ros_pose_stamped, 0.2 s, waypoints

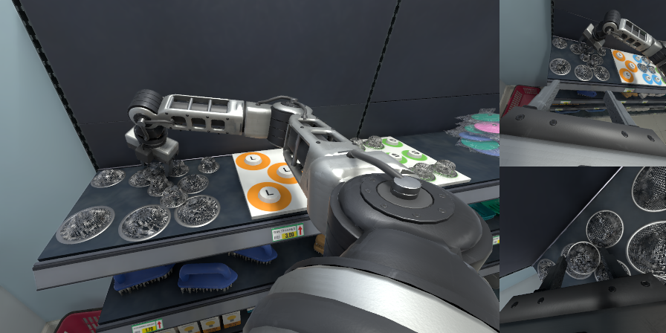R 570 -350 1056, 42 -16 -89, -88 -30 -36, 63. L 374 -5 1247, 38 -73 -57, -84 -53 12, 83. Base. Head -58 33. Camera 87 -76 1374, 45 -71 -54, -85 -53 0
right_pose: {position: {x: 0.5704, y: -0.3504, z: 1.0563}, orientation: {x: -0.776, y: 0.588, z: -0.221, w: 0.066}}
right_gripper: {position: 0.0625}
left_pose: {position: {x: 0.3740, y: -0.0052, z: 1.2467}, orientation: {x: 0.788, y: -0.405, z: 0.378, w: 0.270}}
left_gripper: {position: 0.0832}
base: {forward: 0.0000, left: 0.0000, turn_left: 0.000}
head: {pan: -1.011, tilt: 0.576}

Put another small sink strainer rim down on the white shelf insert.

right_pose: {position: {x: 0.5727, y: -0.3511, z: 1.0521}, orientation: {x: -0.776, y: 0.587, z: -0.222, w: 0.067}}
left_pose: {position: {x: 0.3739, y: -0.0049, z: 1.2467}, orientation: {x: 0.788, y: -0.405, z: 0.378, w: 0.270}}
